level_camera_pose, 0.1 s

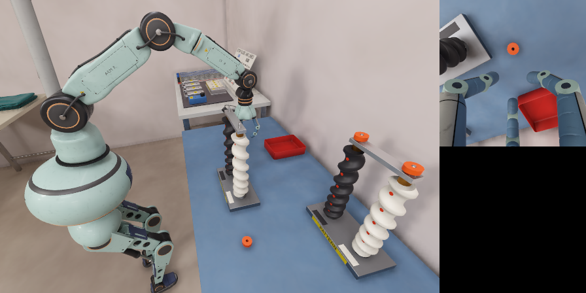R 83 474 793, -1 100 -1, 70 1 71, 48, tips 0 -32 147, 28 16 147, -28 16 146. Base. Camera 619, -4 56 83, 100 7 0
R521618448499600499570501571048t500500500i500500500m500500500 B500500500

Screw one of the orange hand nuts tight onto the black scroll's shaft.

R517632451499600499563501577048i500499500
